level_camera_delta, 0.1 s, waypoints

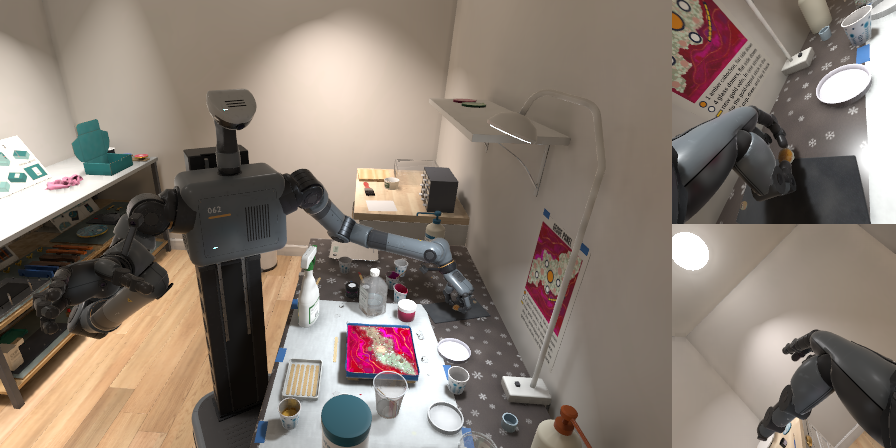R -326 330 462, 73 -7 -68, -67 -26 -69, 96, tips 17 -13 122, 29 106 123, 6 107 125, -18 107 121. L 447 833 1122, 8 100 0, -68 5 73, 10, tips 17 -27 108, 25 -62 110, 6 -45 63, -13 -42 56. Base. Camera 881, 1 42 91, 100 -2 0

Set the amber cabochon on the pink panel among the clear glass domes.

R500500500 L471497482500516498490t501494497i499508496m500500500r500501500 B500500500
